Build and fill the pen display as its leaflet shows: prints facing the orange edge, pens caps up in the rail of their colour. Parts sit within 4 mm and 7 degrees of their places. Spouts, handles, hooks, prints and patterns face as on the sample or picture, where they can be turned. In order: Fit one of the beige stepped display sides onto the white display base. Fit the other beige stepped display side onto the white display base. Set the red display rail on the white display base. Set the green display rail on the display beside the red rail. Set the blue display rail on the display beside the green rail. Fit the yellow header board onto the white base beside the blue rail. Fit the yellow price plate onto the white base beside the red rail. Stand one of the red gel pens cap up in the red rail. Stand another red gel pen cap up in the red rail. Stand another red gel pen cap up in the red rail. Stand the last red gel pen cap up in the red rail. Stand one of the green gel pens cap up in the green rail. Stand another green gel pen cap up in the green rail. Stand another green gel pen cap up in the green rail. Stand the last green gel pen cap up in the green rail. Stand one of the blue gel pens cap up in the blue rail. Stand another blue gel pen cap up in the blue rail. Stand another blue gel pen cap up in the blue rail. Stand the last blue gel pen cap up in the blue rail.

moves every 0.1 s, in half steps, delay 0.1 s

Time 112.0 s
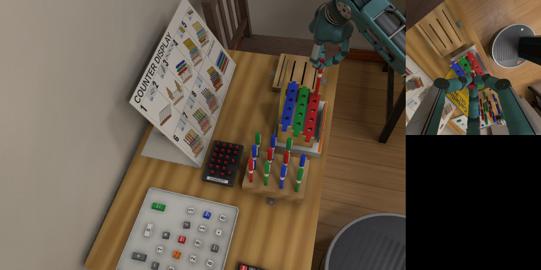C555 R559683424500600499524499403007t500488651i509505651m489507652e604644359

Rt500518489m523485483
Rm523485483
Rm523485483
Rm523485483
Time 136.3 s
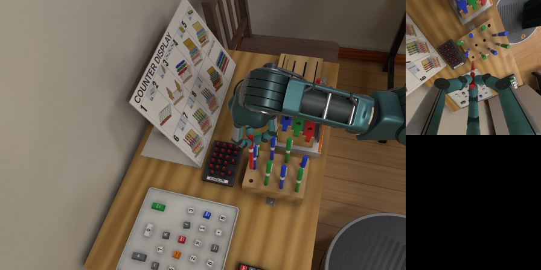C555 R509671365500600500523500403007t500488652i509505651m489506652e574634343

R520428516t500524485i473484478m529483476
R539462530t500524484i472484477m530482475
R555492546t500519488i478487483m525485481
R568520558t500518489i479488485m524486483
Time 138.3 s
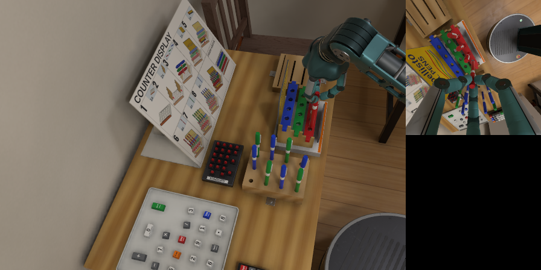C555 R552684399500600500524500403007t500488651i509505651m489506652e609646347

Rm523485483
Rm523485482
Rm523485482
Rm523485482
Rm523485482
R500502500m523485482
R498506500m523485482
R496512498m523485482
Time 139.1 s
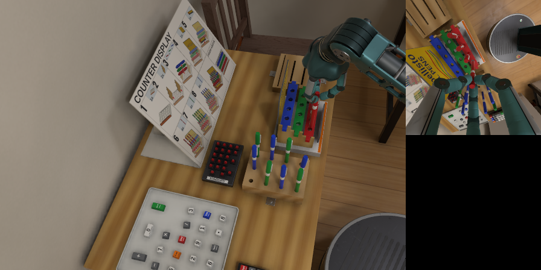C555 R552685399500600500524500403007t500488651i509505651m489506652e609646347

R496520498m523485482
R498524500m523485482
R500516500m523485482
R500506500m523485482
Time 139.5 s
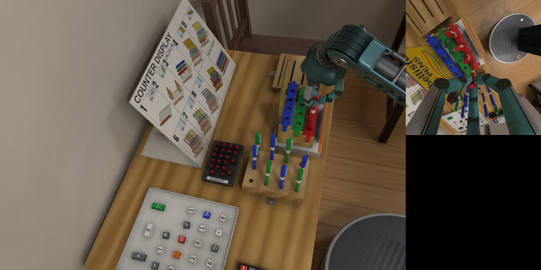C555 R551689399500600500524500403007t500488651i509505651m489506652e609646347

Rm523484482
Rm523484482
R500502500t500516491i482489488m520486485
R500510500t500513493i487492492m516488489
R502522500t500510495i490494494m512490492
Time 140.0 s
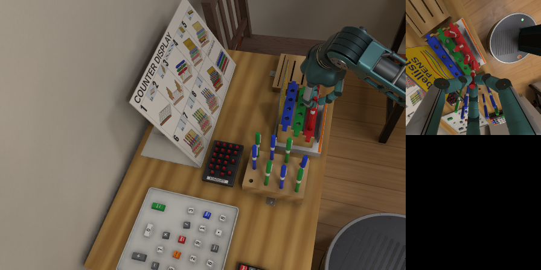C555 R551689399500600500524500403007t500488651i509505651m489506652e609646347

R504538500t500508496i492495495m510491493
R502546500t500507497i494496497m508492495
R502542500t500506497i495497497m507493495
R500530500i496497498m506493496
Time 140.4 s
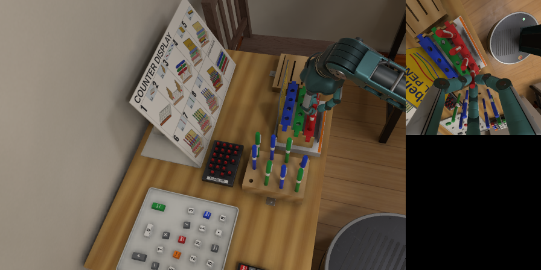C555 R552697399500600500524500403009t500487652i510506651m488507652e611647346

R500516500t500505497i497498498m506494496
R500506500m506494496
R500502500500498500500t500505498i497498499m505494497
Ri498498499m505494497
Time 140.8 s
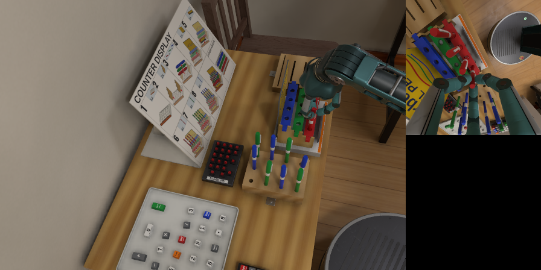C555 R552700399500600500524500403009t500487652i511506651m488507652e611647346

Ri497498499m505494497
Rt500504498m504495497
R500500500t500501499i499499499m502498499
Rt500499500i501500500m499500500
Rt500499500i501501500
R500498500t500498500i502501500m498501500
R500484500t500498500i503501500m498501500
R500470500t500498500
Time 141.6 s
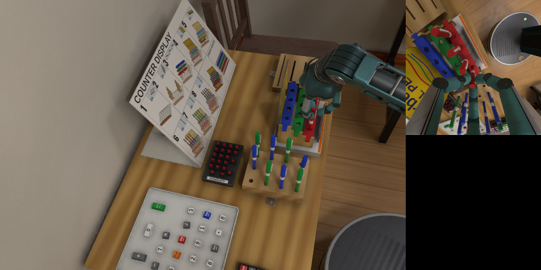C555 R552700399500600500525500403013t500485652i512507652m487508652e611647346

R497464494t500498500i502501500
R494466481i502501500m499501500
R485480454t500499500
R477494429500502500500
